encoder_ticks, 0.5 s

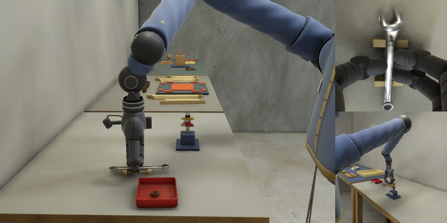R joints 120 -5 -121 94 -59 27 -95, 706 192 16, 1 -7 -100, 22 -97 7, 7, tips 0 -17 158, 15 13 160, -15 12 160. Torso joints 564. Base. Camera 447 1229 440, 15 -96 -23, -99 -15 -1
3413,1989,666,3116,1381,2356,966,7,0,-17,158,15,13,160,-15,12,160,564,0,0,2048

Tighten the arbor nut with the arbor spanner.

3416,1990,667,3117,1379,2359,965,3,0,-15,158,15,11,160,-15,12,160,564,0,0,2048
